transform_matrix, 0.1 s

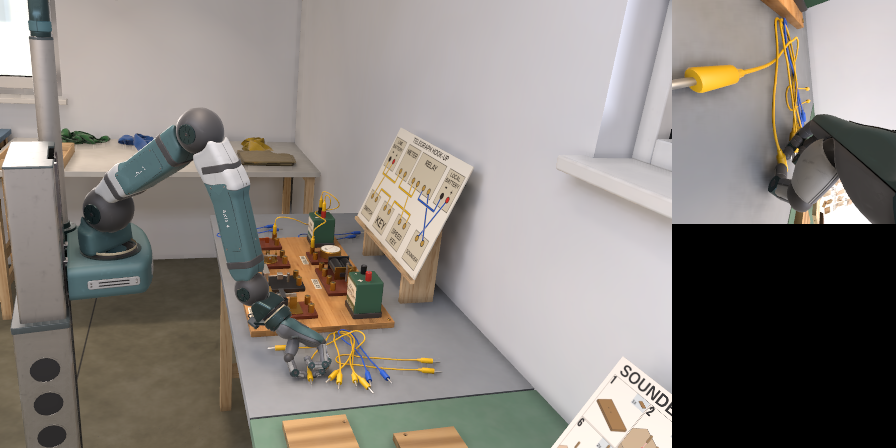R 433 -415 2, -7 -61 -79, 99 -14 3, 1, tips 18 34 106, 18 58 108, 7 43 74. Base. Camera 0 -1443 755, 39 86 -33, 92 -39 7
matrix: 0.128 0.990 -0.066 0.433 0.782 -0.141 -0.607 -0.415 -0.610 0.026 -0.792 0.002; gripper: 0.001; thumb: 0.018 0.034 0.106; index: 0.018 0.058 0.108; middle: 0.007 0.043 0.074
base: 0.000 0.000 0.000

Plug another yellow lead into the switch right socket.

matrix: 0.128 0.989 -0.067 0.433 0.782 -0.142 -0.607 -0.415 -0.610 0.025 -0.792 0.002; gripper: 0.000; thumb: 0.020 0.048 0.097; index: 0.021 0.045 0.099; middle: 0.007 0.043 0.071
